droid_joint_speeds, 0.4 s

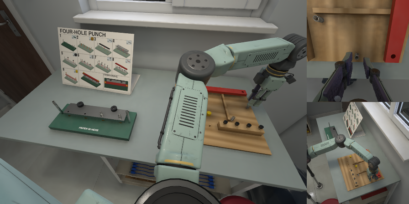R joints -17 105 92 70 75 93 21, 812 -194 63, -1 0 -100, 96 29 -1, 25. Torso joints 555. Base. Camera 228 34 504, 62 30 -73, 43 -90 0

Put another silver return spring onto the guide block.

[0.00, 0.00, 0.00, 0.00, 0.00, 0.00, 0.00, 0.79, 0.000, 0.000, 0.000, 0.000]
